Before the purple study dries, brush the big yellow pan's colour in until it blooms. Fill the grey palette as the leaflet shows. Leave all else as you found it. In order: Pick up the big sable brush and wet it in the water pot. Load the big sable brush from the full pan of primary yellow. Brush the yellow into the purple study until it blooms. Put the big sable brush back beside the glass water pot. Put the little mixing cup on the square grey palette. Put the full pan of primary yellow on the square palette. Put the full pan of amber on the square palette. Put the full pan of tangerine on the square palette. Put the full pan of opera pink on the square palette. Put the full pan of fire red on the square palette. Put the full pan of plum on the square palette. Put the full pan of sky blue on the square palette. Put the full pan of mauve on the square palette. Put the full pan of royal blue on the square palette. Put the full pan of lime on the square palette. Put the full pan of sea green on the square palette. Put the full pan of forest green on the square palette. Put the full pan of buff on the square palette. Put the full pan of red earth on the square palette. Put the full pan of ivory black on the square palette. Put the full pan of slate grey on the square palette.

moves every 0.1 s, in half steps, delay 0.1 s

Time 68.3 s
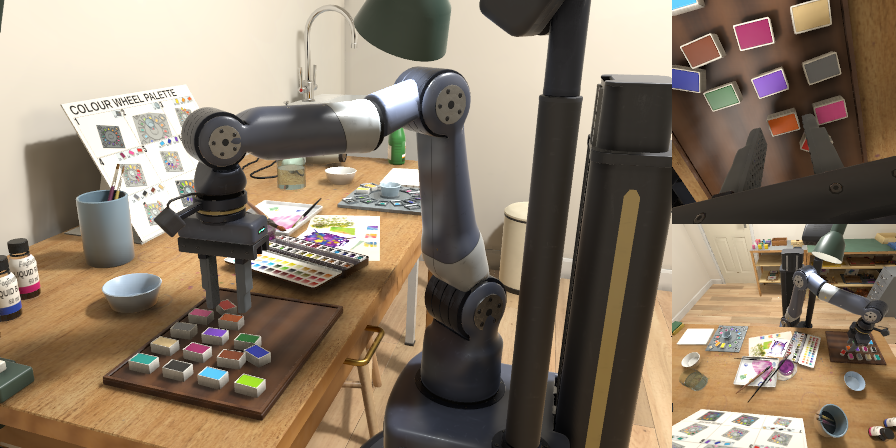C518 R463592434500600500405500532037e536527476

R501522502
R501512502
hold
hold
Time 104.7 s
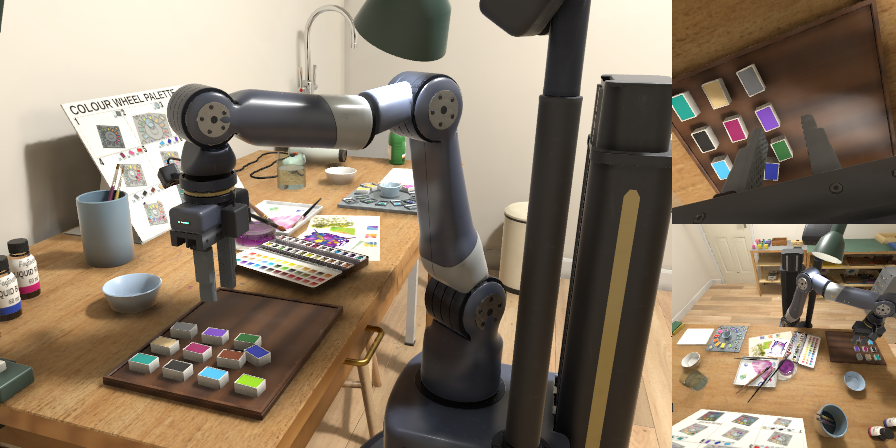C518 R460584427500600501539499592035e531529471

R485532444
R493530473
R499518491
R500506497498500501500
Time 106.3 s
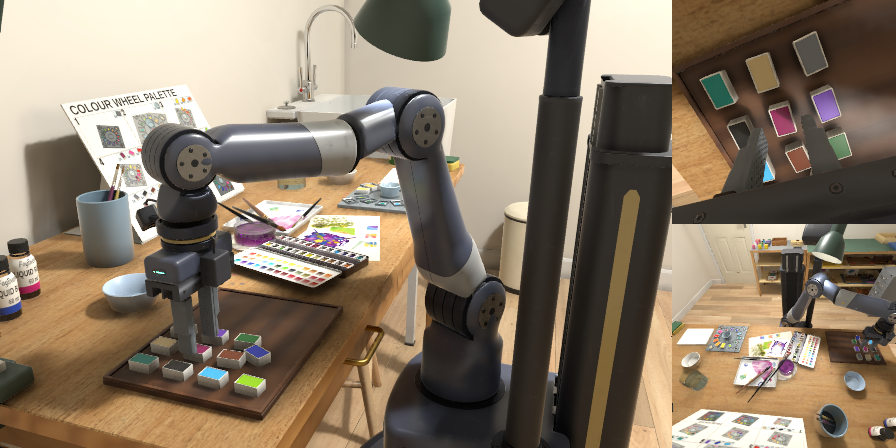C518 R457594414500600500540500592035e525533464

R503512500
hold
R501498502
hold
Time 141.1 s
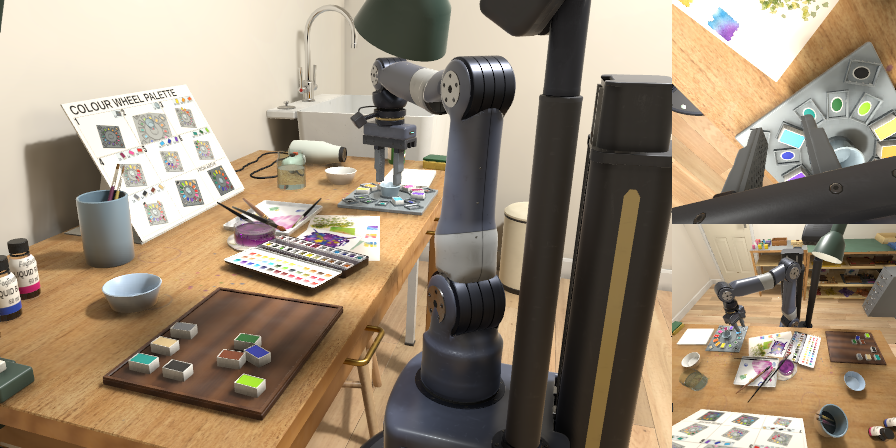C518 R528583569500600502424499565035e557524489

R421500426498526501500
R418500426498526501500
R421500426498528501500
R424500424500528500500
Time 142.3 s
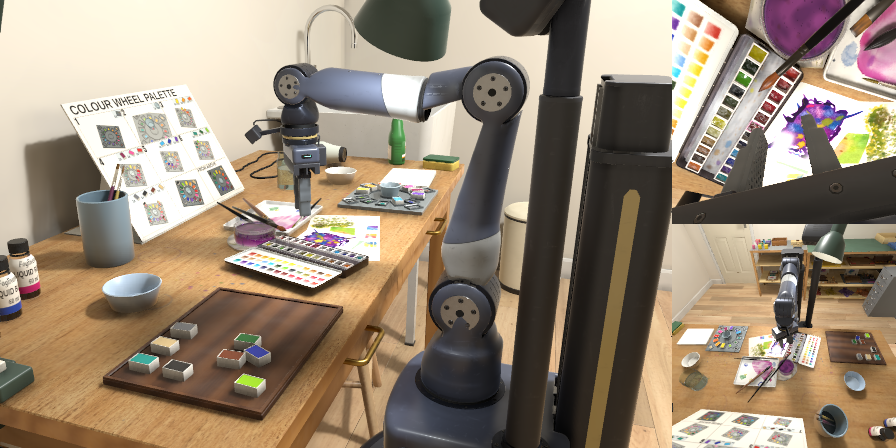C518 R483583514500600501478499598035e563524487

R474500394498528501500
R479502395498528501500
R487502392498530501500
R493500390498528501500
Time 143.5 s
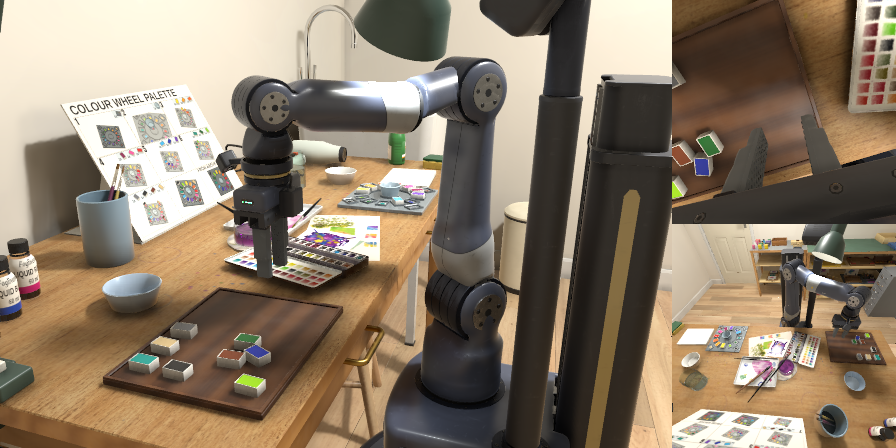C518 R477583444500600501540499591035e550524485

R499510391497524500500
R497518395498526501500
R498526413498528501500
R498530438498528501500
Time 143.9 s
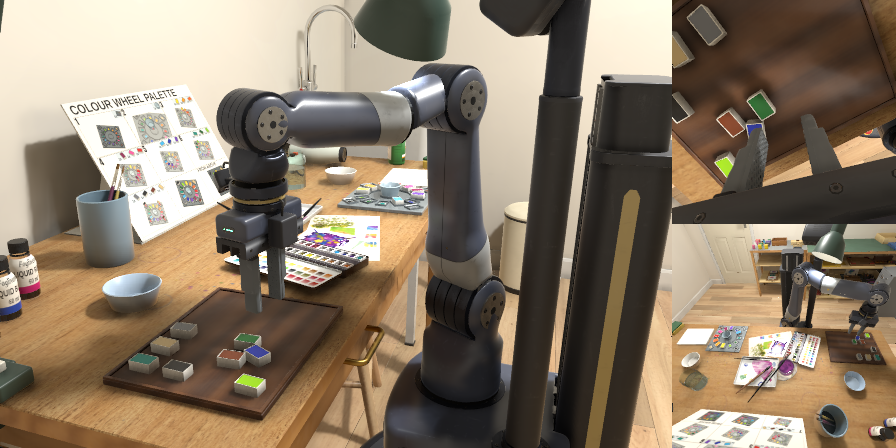C518 R477585420500600501557499582035e541526475

R500526466497522500500
R500522486497516500500
R500512497
R500504500500502500500
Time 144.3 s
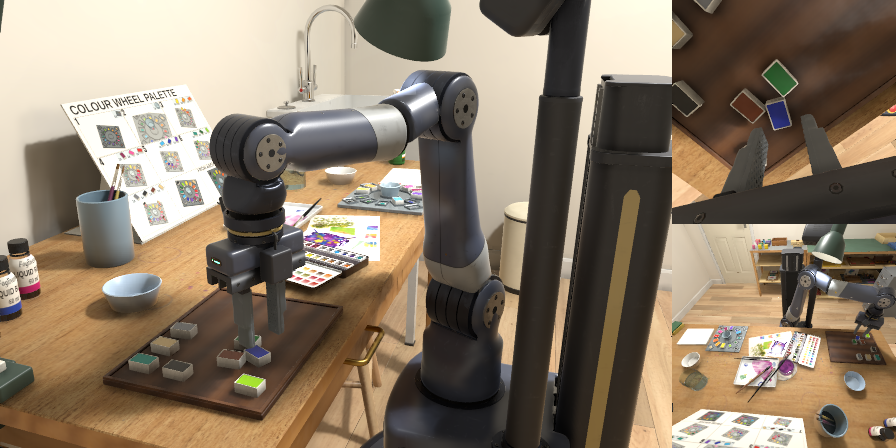C518 R477591411500600500570500571035e538528470

hold
hold
R497498507500492500491
R494498512500484500500
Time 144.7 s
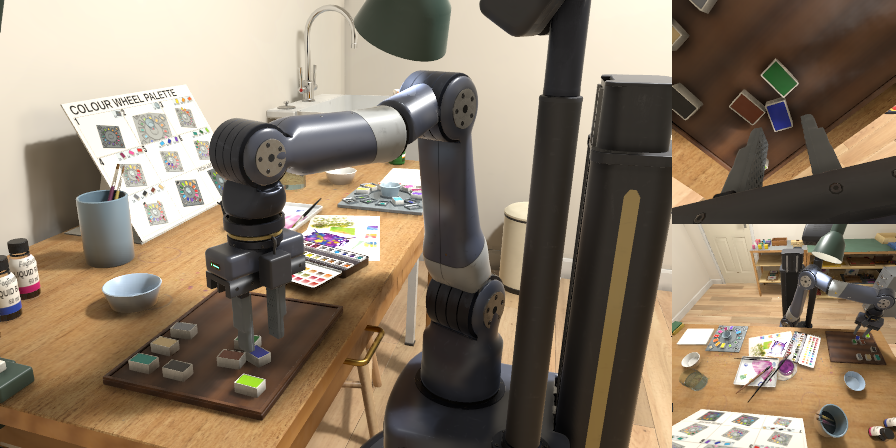C518 R477591411500600500571500571035e538528469

R487498519500474500500
R483500524500468500500
R482500527500464500500
R482498527498462501500
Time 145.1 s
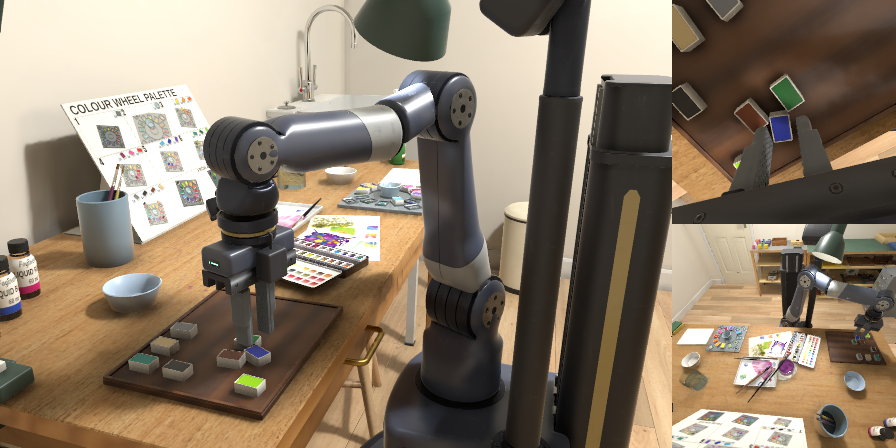C518 R474591414500600500557500582026e537528470

R485498523497468500500
R488498518500474500500
R492500513500482500500
R497498510500490500500
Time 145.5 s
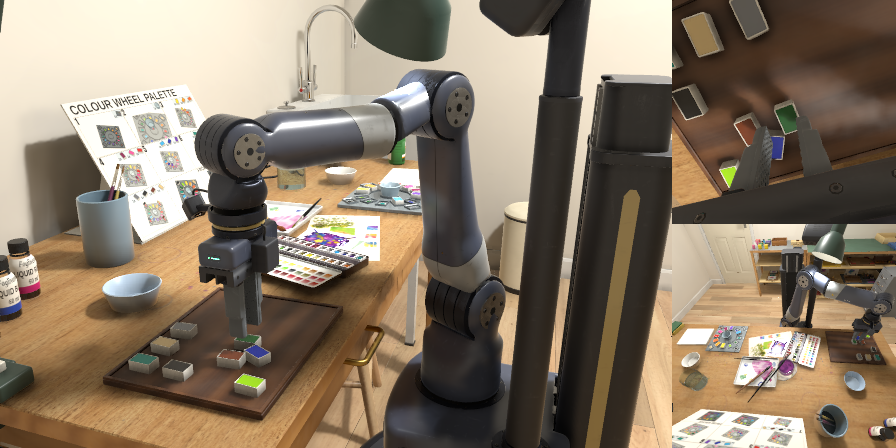C518 R470591419500600500535500594026e537528472

R499498506500496500500
R500498503500498500500
hold
hold
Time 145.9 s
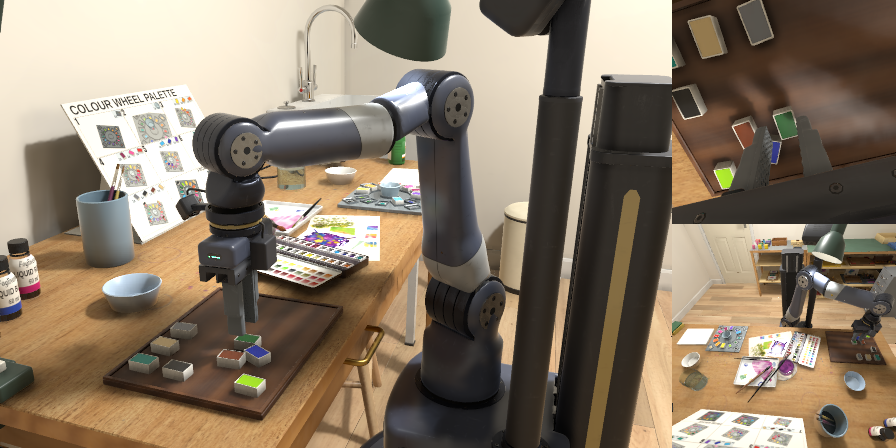C518 R470591420500600500530500595026e536528472

hold
hold
hold
R502498503
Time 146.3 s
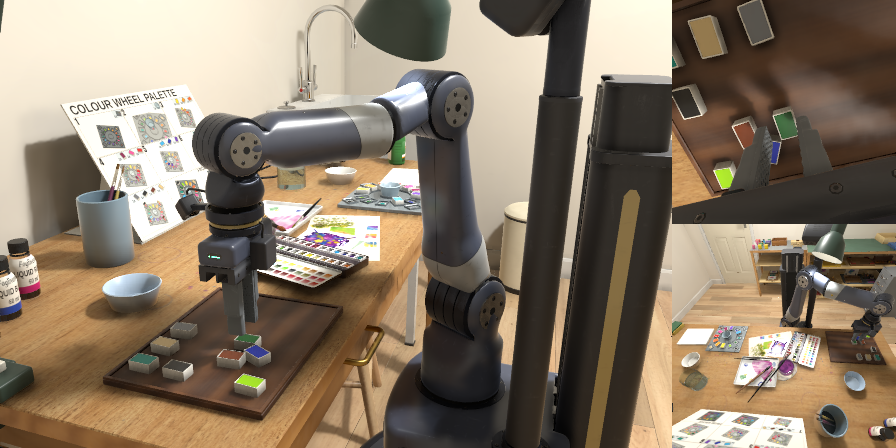C518 R470591420500600500530500595026e536528472

hold
hold
hold
R501512502
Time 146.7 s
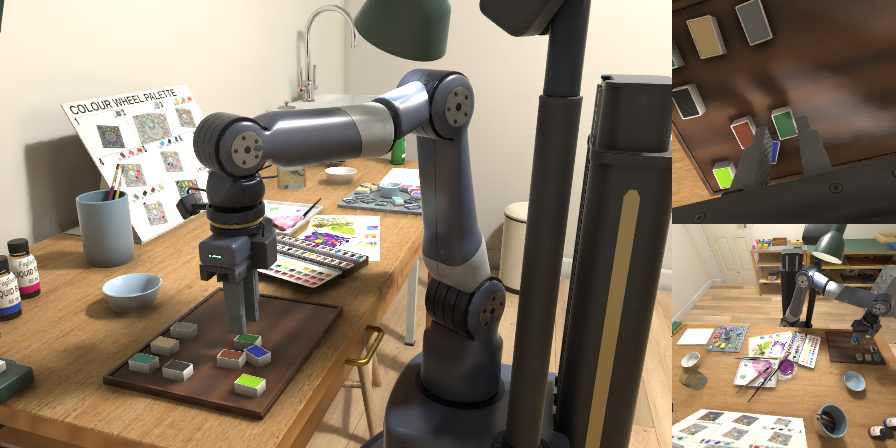C518 R470591420500600500530500595026e537528472

R501526502
R501528502
R501522502
R501512502
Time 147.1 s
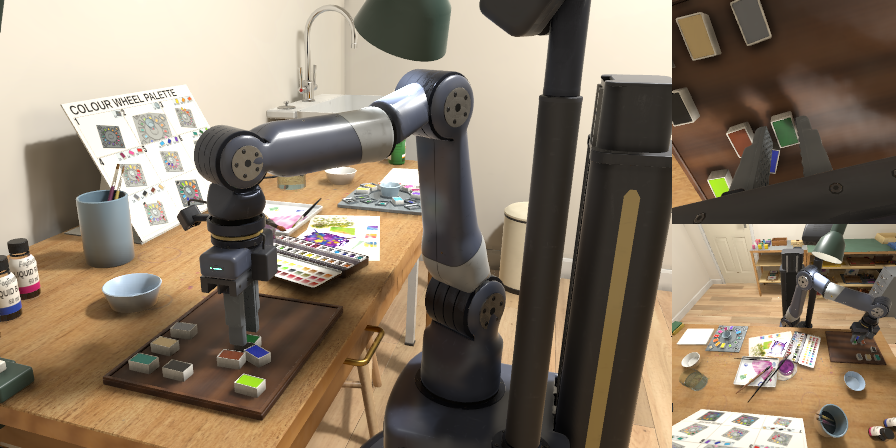C518 R470596420500600500530500595026e536528472

hold
hold
R501498502500500500484
hold
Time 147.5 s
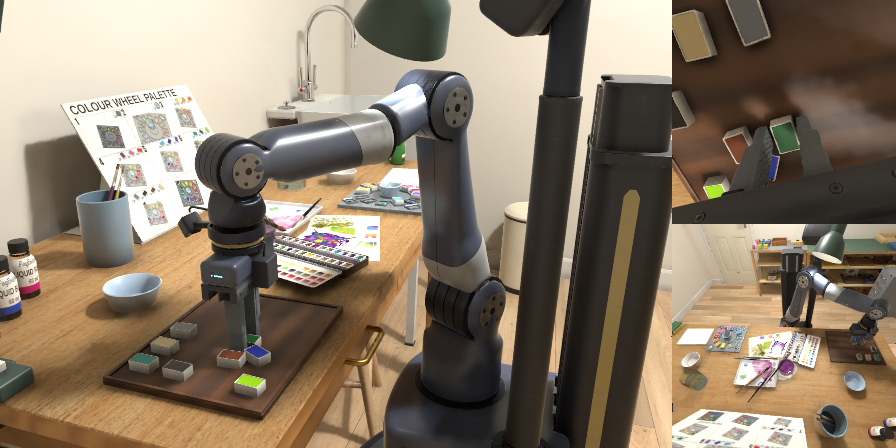C518 R470597420500600500530500595026e536528472

hold
hold
R503496500
R508482504
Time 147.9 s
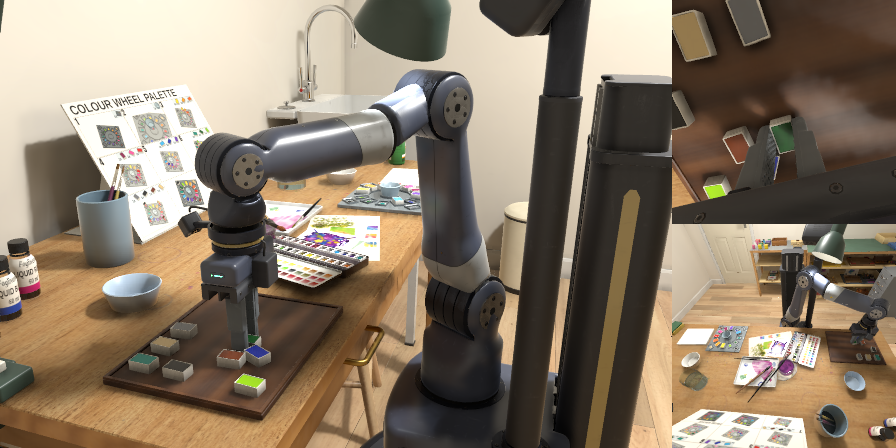C518 R470597421500600500530500595019e536528472

R515468507
R524474513
R530494515
R522508511
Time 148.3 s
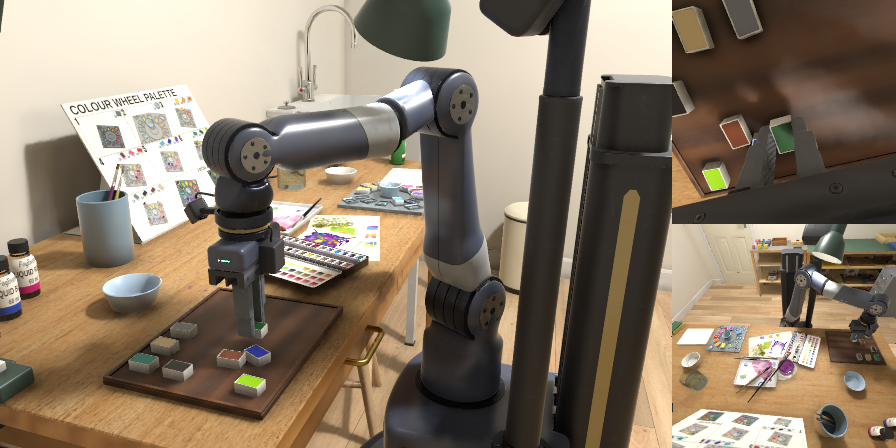C518 R473593422500600500530500595019e539527474

R508516504
R501518502
R501518502
hold
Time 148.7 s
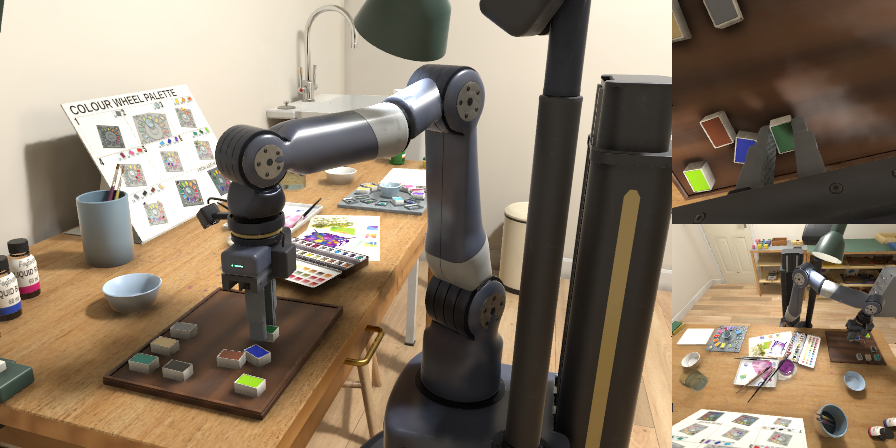C518 R476596423500600500530500595019e541526475

R501502502
hold
hold
R501498502500500500510
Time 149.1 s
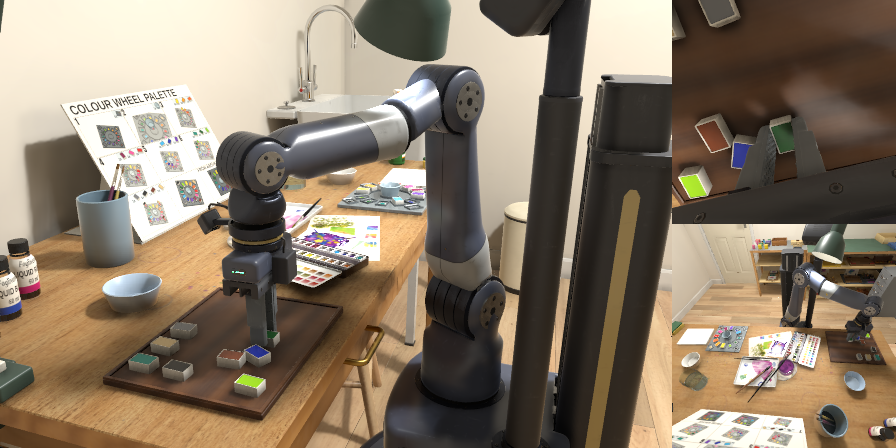C518 R476597423500600500530500595019e541526475

R501498502500500500505
hold
hold
R500492500500498500500
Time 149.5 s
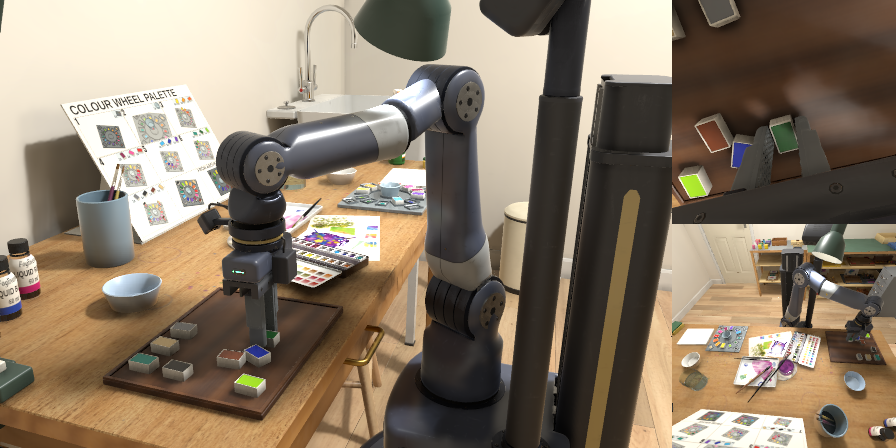C518 R476597423500600500530500595024e541526475

R500480500500492500500
R501474502500482500500
R500478500500472500500
R500484497500466500500
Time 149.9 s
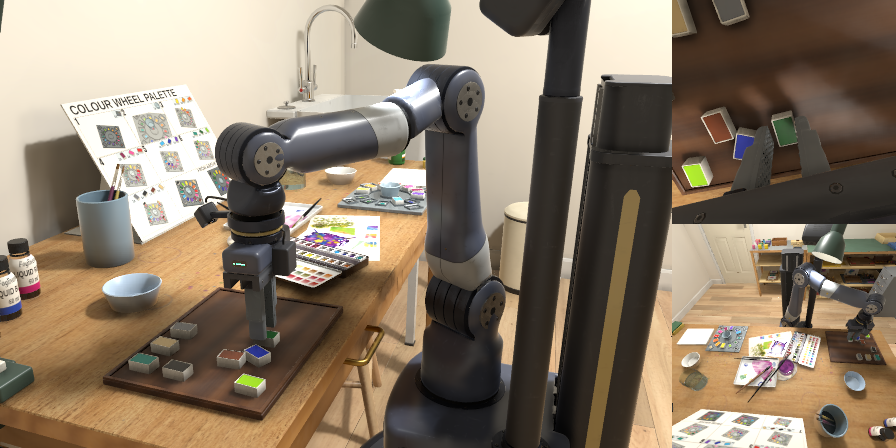C518 R476594423500600500524500597024e541526475

R501490494500464500500
R500494490500462500500
R499496488500462500500
R498496487499464498500
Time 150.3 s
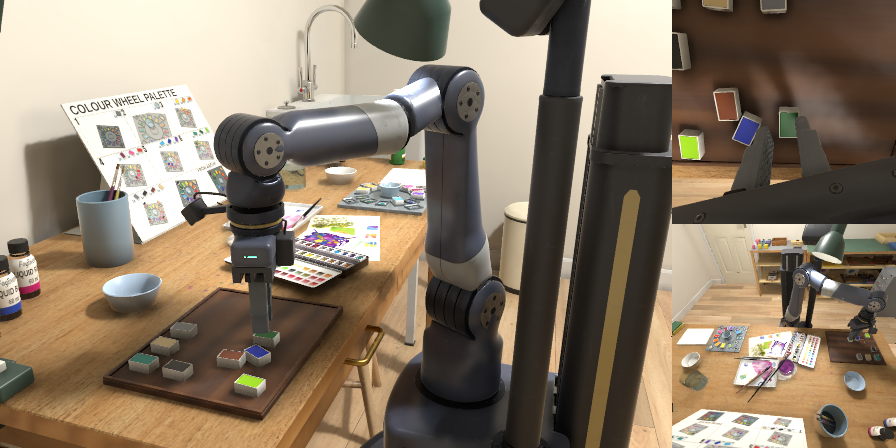C518 R476592421500600501497499600024e541526475

R500498486499464498500
R500500486498464501500
R500500486498462501500
R500498486500462500500
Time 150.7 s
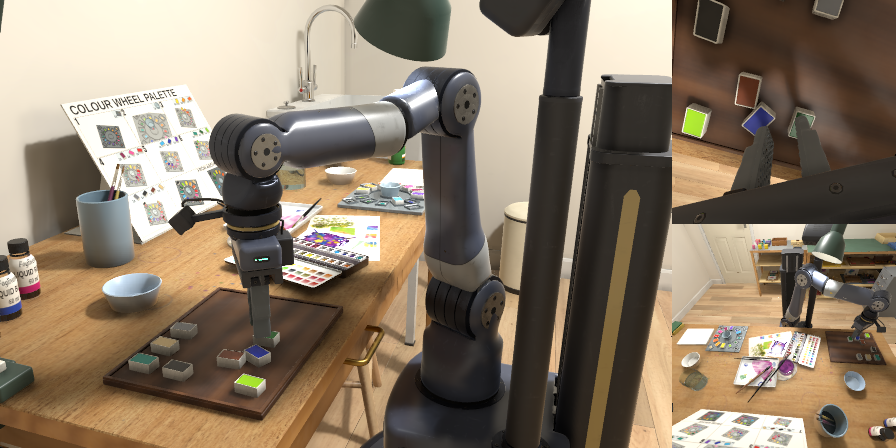C518 R475591418500600500469500595024e539527473

R500498486500464500500
R500500486500466500500
R500500486500466500500
R499498488500472500500
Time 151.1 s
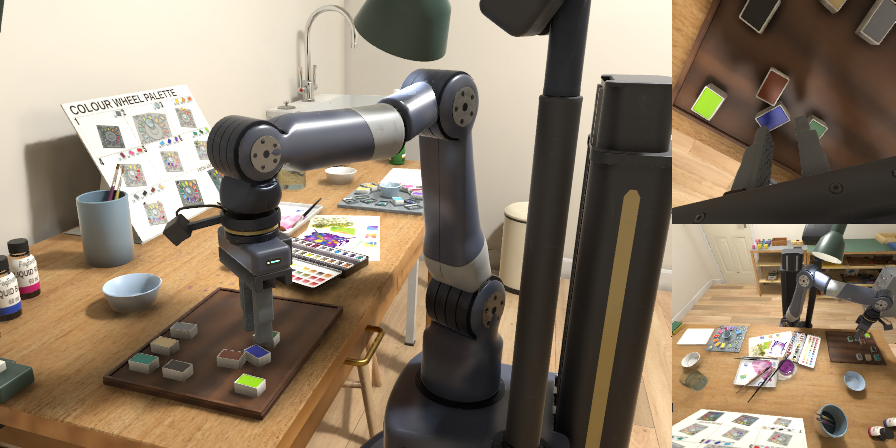C518 R475591415500600500445500583024e538528471

R500498493497480500500
R501500494497486500500
R500500497500490500500
hold
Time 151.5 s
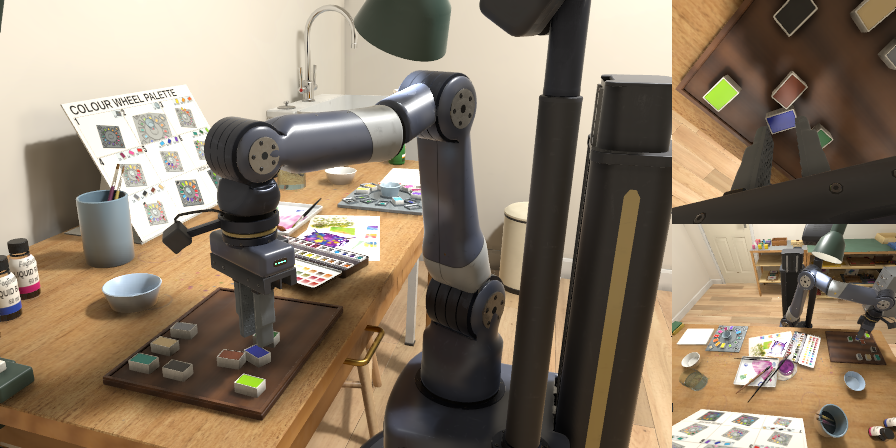C518 R475591412500600500431500573024e537528470

R500498500
hold
hold
hold
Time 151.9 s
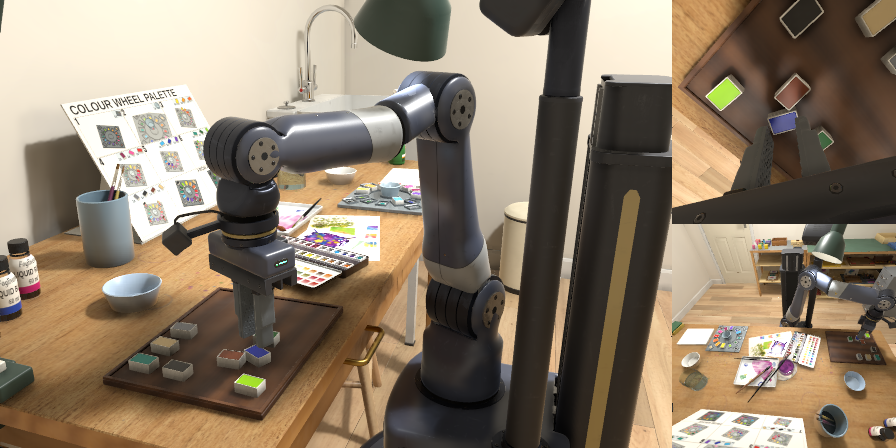C518 R475591412500600500430500571024e537528469

R501506502500500500513
R501512502
R501514502
R501514502
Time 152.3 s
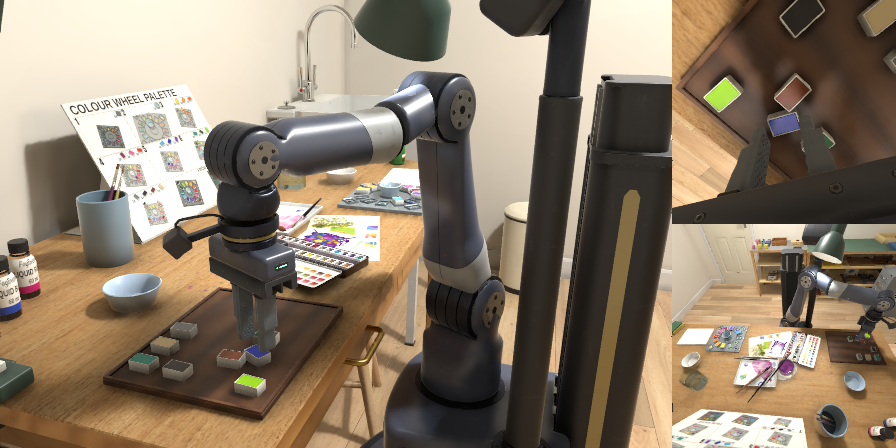C518 R475593412500600500430500571035e537528469

R501518502
R501520502
R501512502
hold
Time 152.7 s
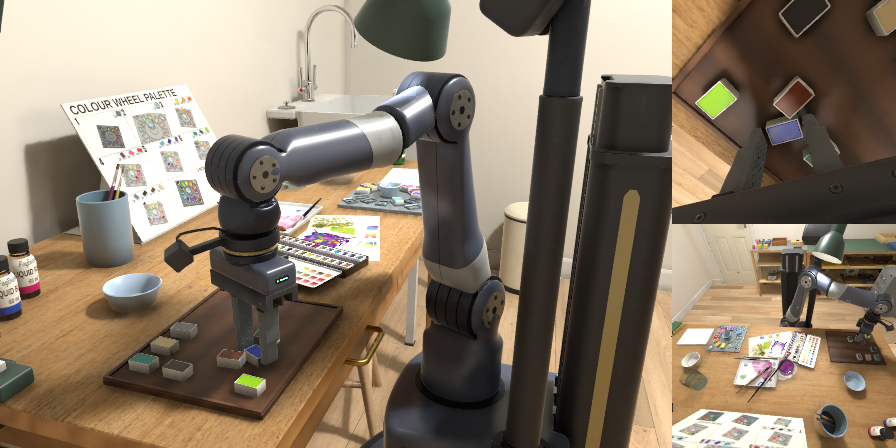C518 R475597412500600500430500571037e537528469

hold
hold
R501500502500498500483
hold
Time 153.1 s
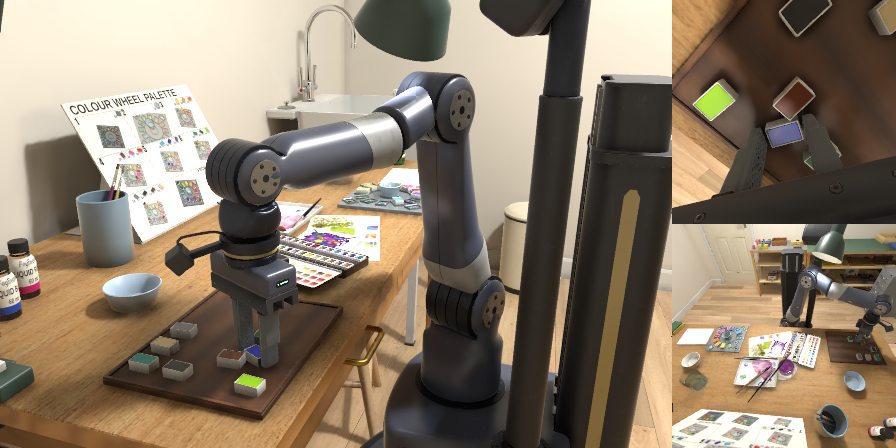C518 R475597412500600500430500571037e537528469

hold
hold
R501484504
R500460507500502500500
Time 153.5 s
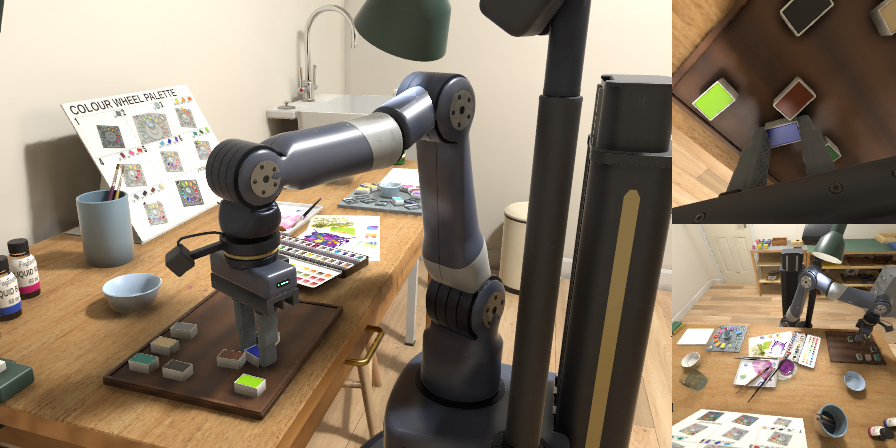C518 R475597412500600500429500570029e537528469

R502444528
R502444562503502500500
R503454588
R504470603503500498500
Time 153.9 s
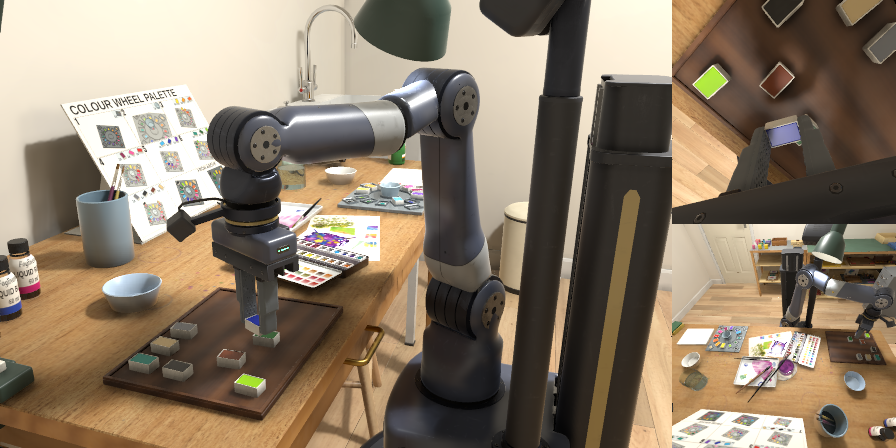C518 R475587419500600501430499571029e540527473

R505484607503500498500
R503492608
R504496610503502500500
R504498610
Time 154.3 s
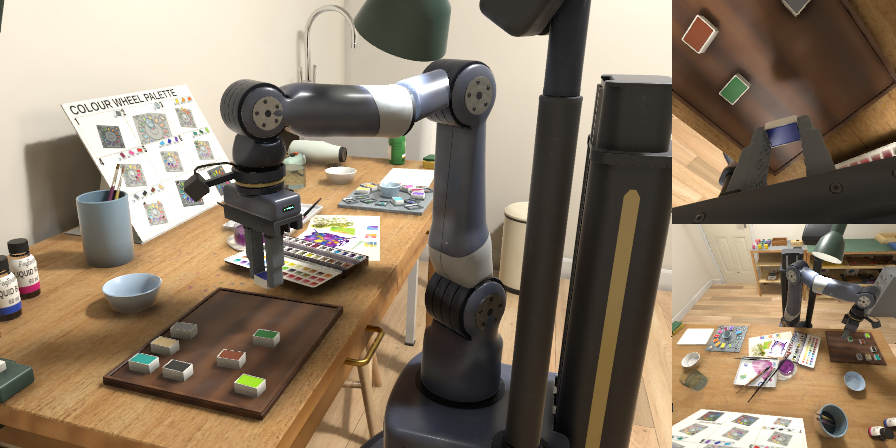C518 R476583441501600502430499572029e548524483

R505498607504502499500
R505500607
R504500610
R504500610503500500500
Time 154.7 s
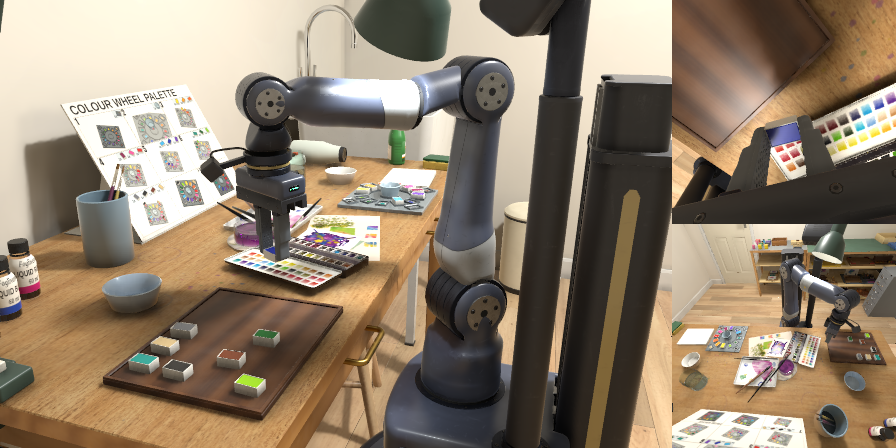C518 R476583464501600504431498572029e556524488

R506500609504502499500
R507500607504502499500
R512500607
R517500608504500499500
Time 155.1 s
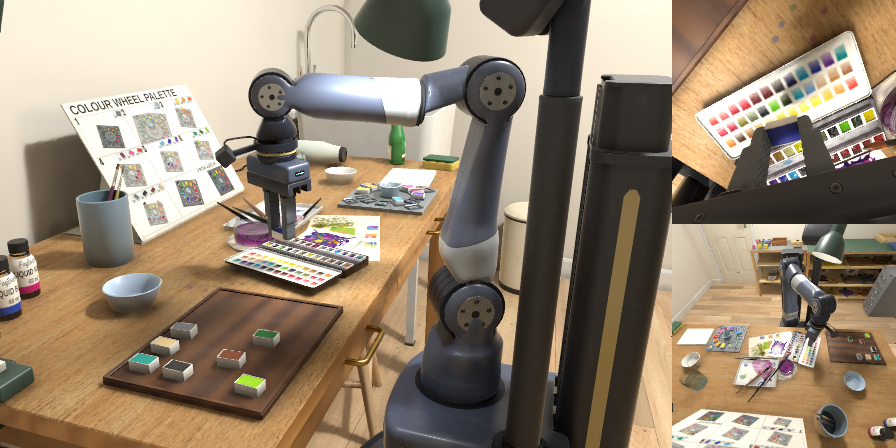C518 R477583488501600505432497573029e561524489

R525500608
R531500606504502499500
R537500601
R543500599504502499500
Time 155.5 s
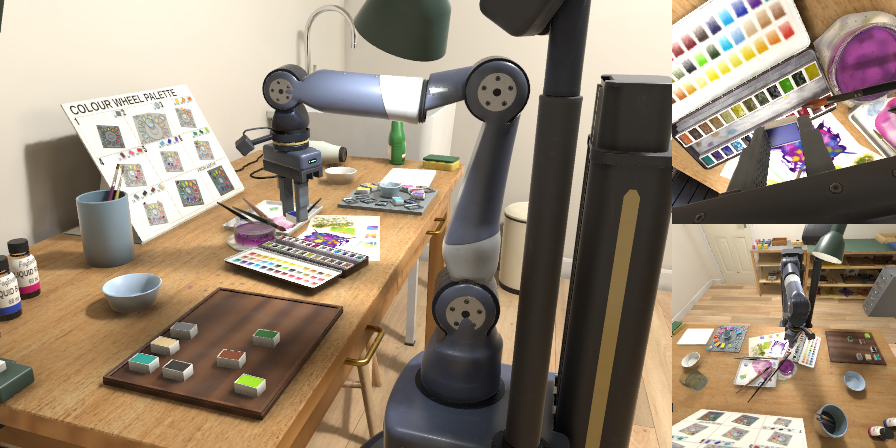C518 R482583511502600507432496573029e563524487

R551500596
R555500591504500499500
R561500589
R567500588504502499500
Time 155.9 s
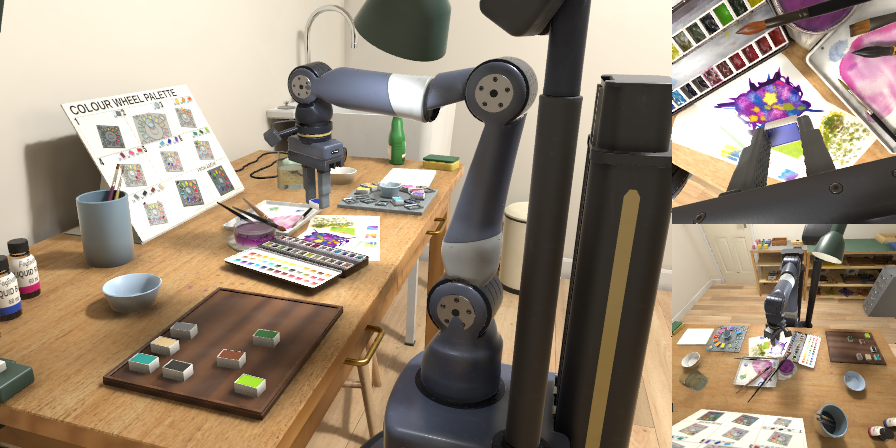C518 R493583531502600509433495574029e565524484

R569500581
R574500577
R577500575504500499500
R579500574504502499500
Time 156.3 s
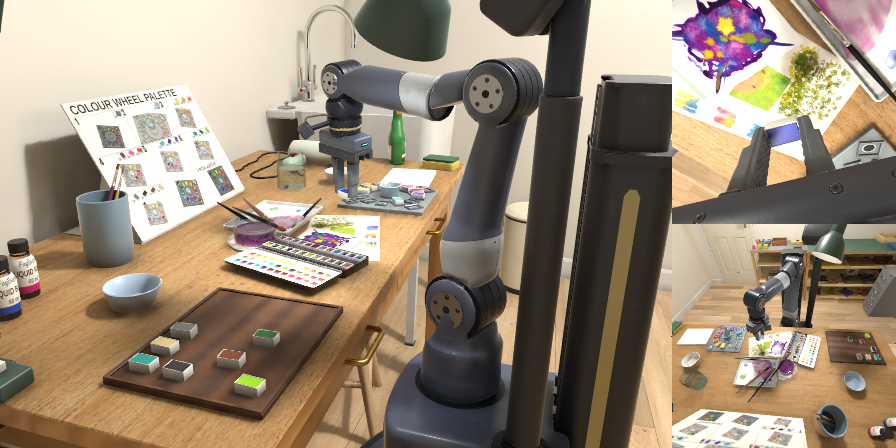C518 R508583549502599510434494574029e564524481

R581500573
R582502574503500498500
R579506574503500498500
R578510572503502498500
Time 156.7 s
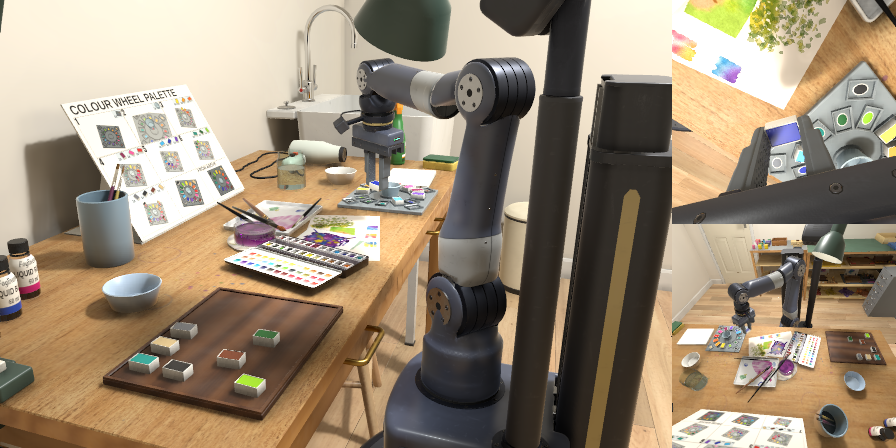C518 R525583565502599512434492575029e561524482

R573518569
R564528560504502499500
R548534544
R528534526
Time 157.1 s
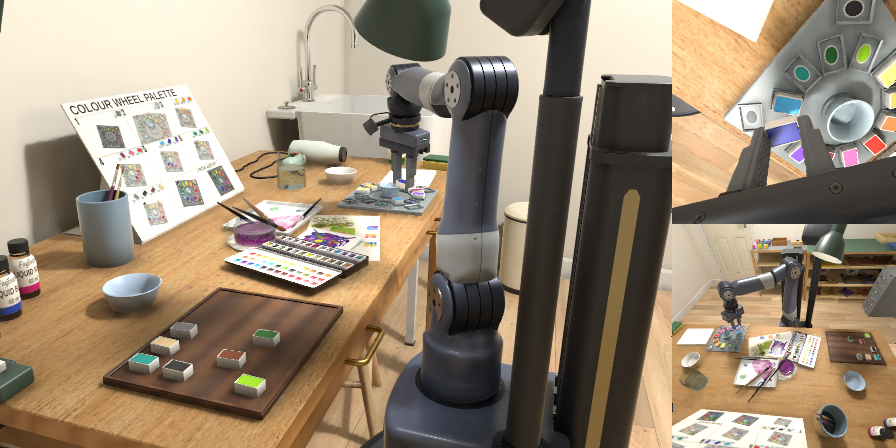C518 R541587579503599514435491575029e557524489

R512526514503500498500
hold
hold
hold
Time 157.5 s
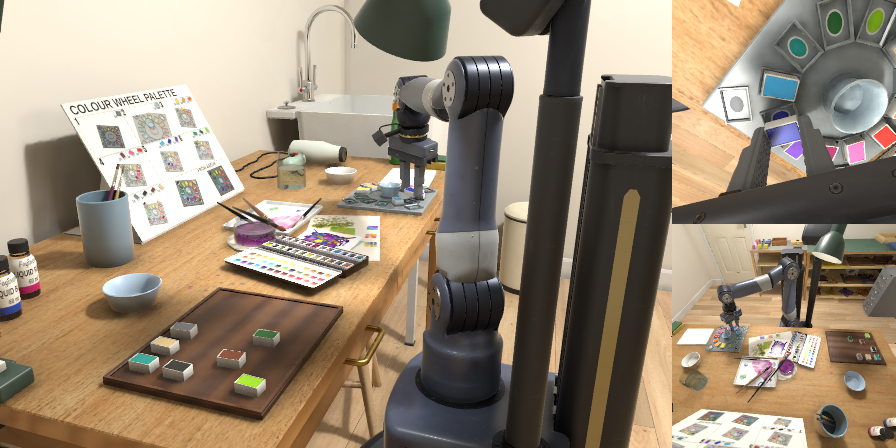C518 R545592583504599515435491575029e557524491

hold
hold
R498502501
hold
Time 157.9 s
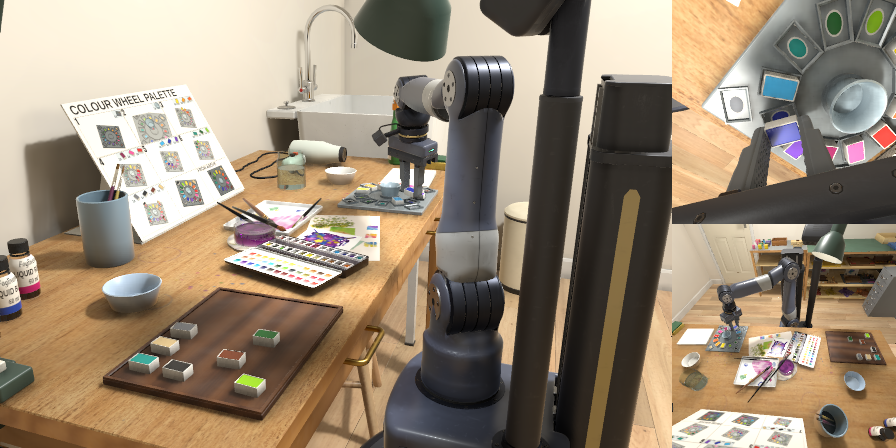C518 R544592583504599516435490575029e557524491

hold
hold
R500504500
R500510500
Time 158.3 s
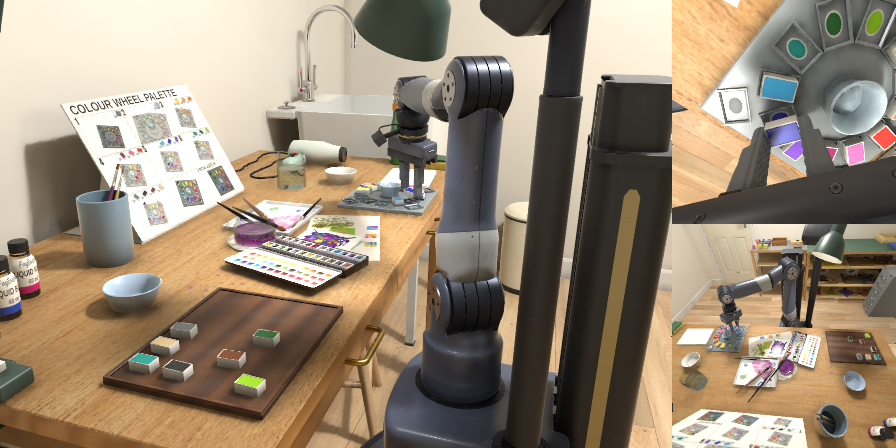C518 R544592583504599516435490575029e557524491

R500512500
R500512500
R499508496
R500502493498498501500
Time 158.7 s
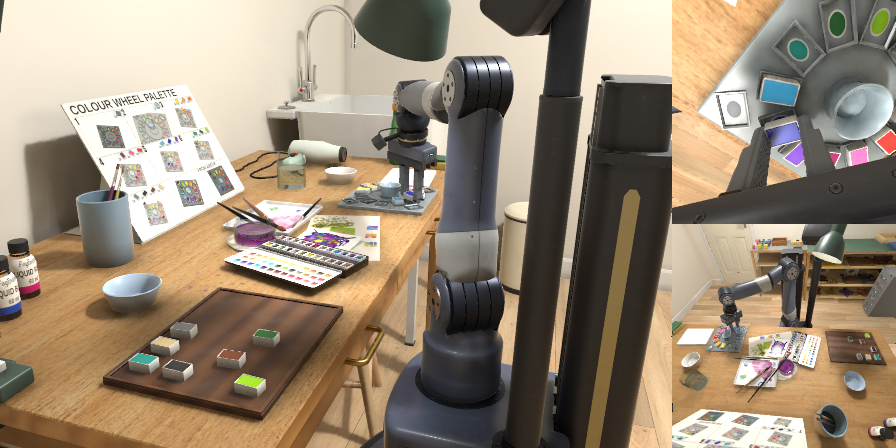C518 R544595583504599516435490575029e557524492

R499500496491498504500
R500504500482500505500
R500506503481500504500
R500506503485500503500
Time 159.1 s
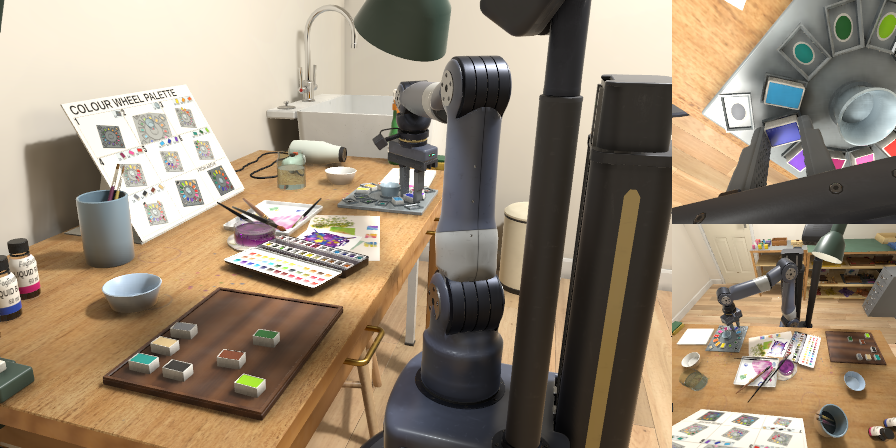C518 R544595582501600509435494576029e556524495

R501504502492500503500
hold
hold
hold
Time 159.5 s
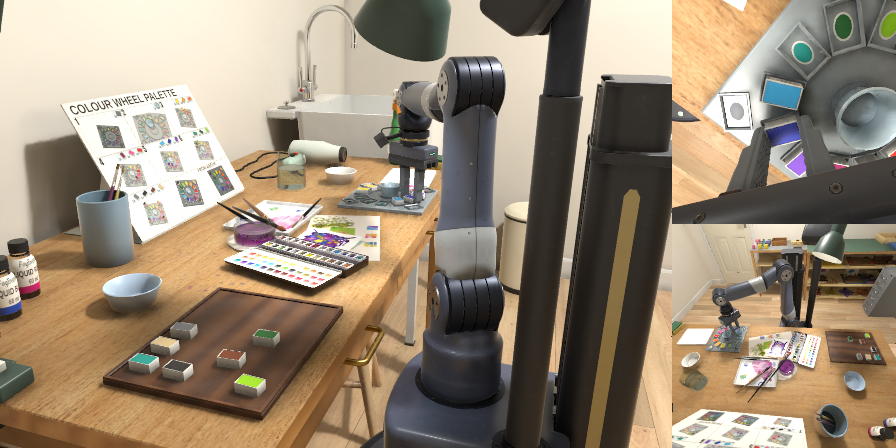C518 R544596583499600502435498576029e556524499

R500500500500500500510
R500500500500500500508
hold
hold
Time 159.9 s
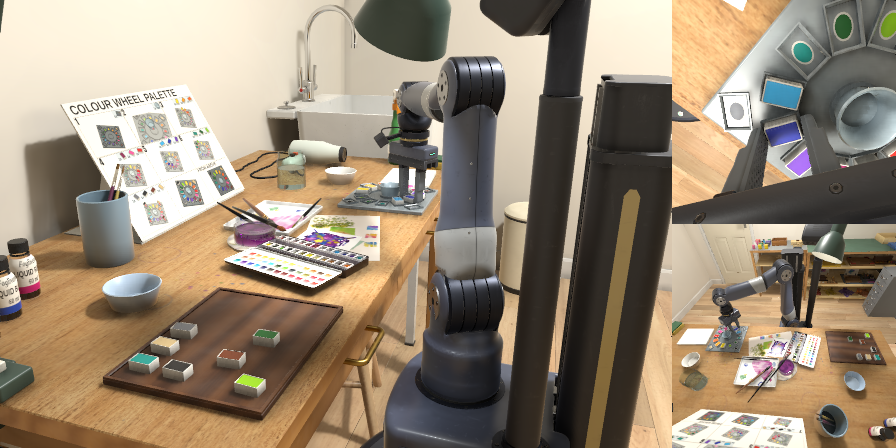C518 R544596583499600502435498576037e556524499

R498486497
R494462495500498500500
R479446481500494500500
R453448457500492500500
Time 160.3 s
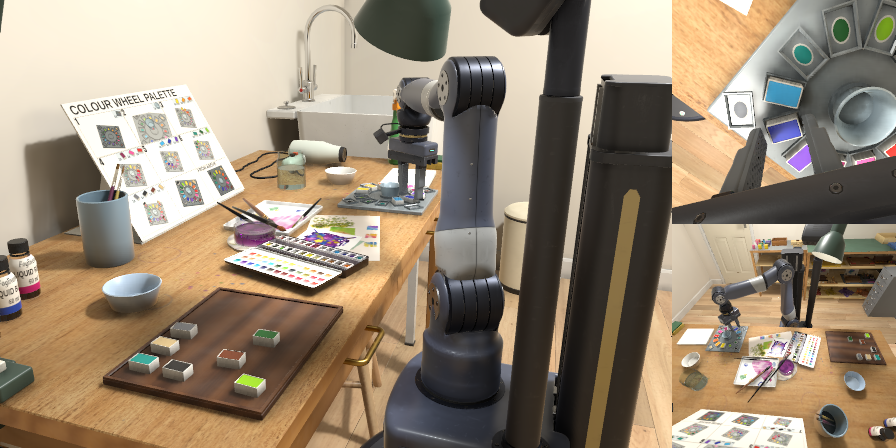C518 R544593582499600502434498575037e556524498

R432460438500492500500
R423474429499494498500
R422486428499494498500
R422494428498496501500
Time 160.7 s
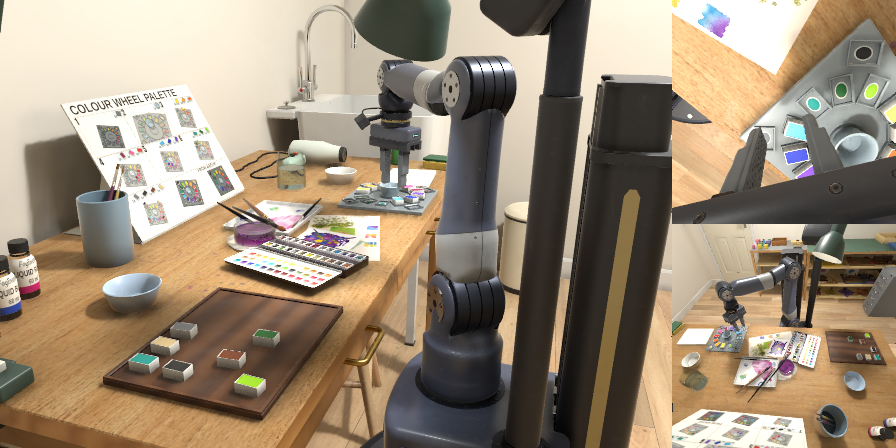C518 R531584570500600502430499572037e557524489

R419498427498496501500
R418500426498494501500
R419500427498494501500
R421500426498494501500
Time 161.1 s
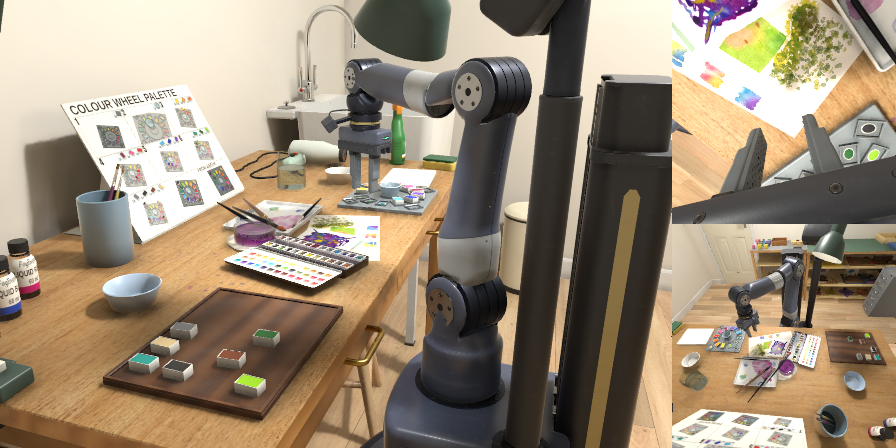C518 R513583554500600502427499569037e561524483

R424502424498494501500
R426502420498494501500
R431500416498494501500
R436500413498494501500
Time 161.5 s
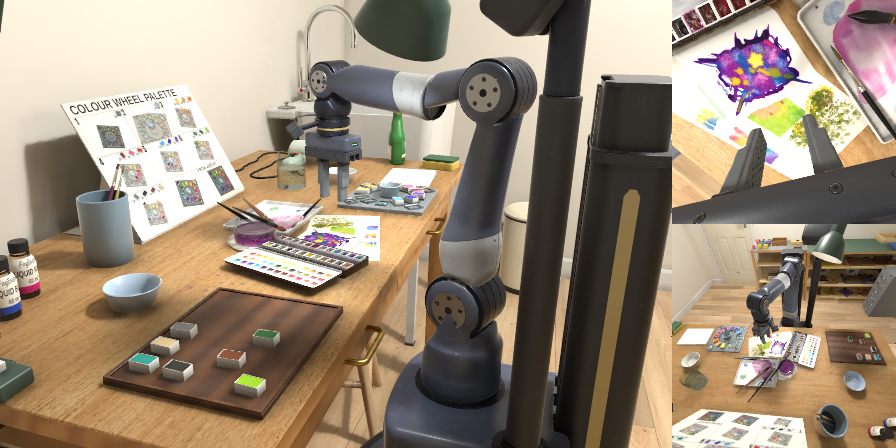C518 R497583537500600502424499566037e563524484

R441502409498494501500
R448502405498492501500
R454500400500492500500
R460500398500494500500
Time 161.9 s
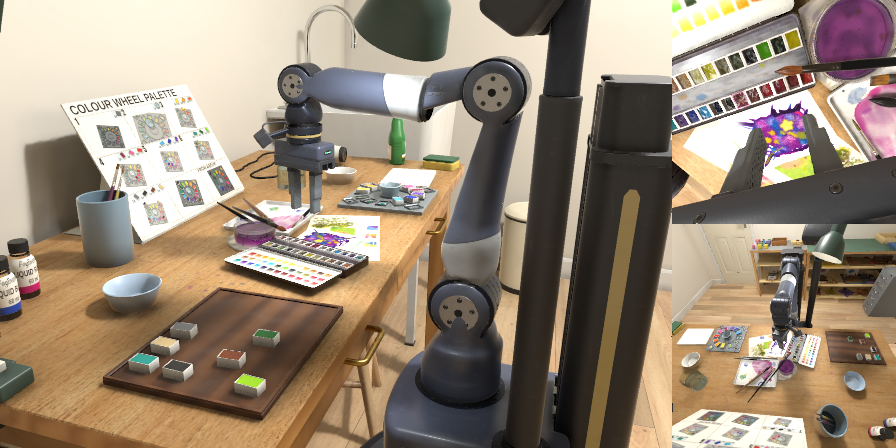C518 R484583517500600501421499561037e563524486

R467502398497494500500
R473502396497494500500
R479500395498494501500
R485500393498494501500
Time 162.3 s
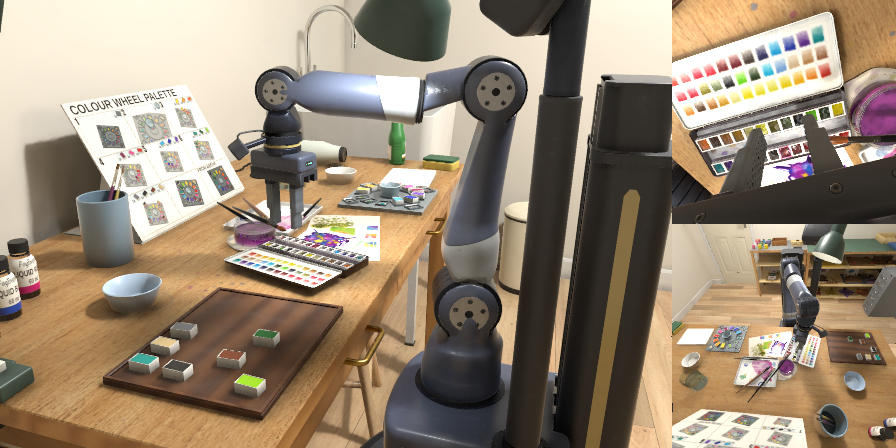C518 R477583495500600502418499558037e561524488

R493500393498494501500
R496502390497494500500
R497500392497494500500
R497500392497494500500
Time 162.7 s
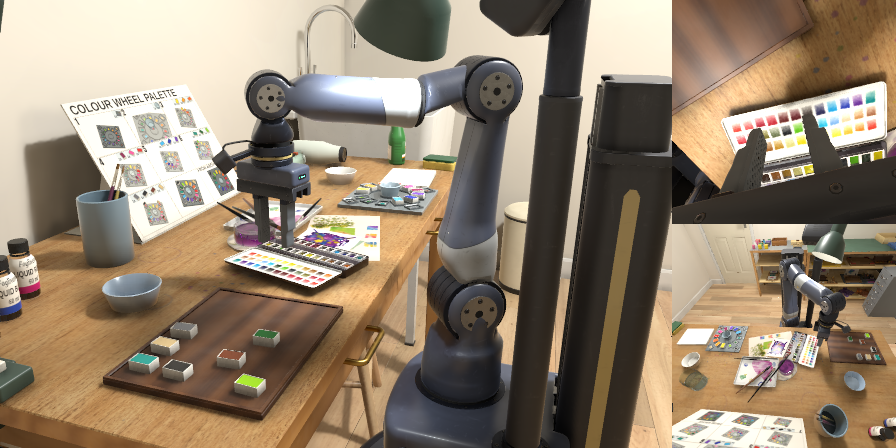C518 R475583471500600501416499554037e558524489

R498500394498494501500
R497502392500494500500
R498502389499494498500
R499502391497494500500
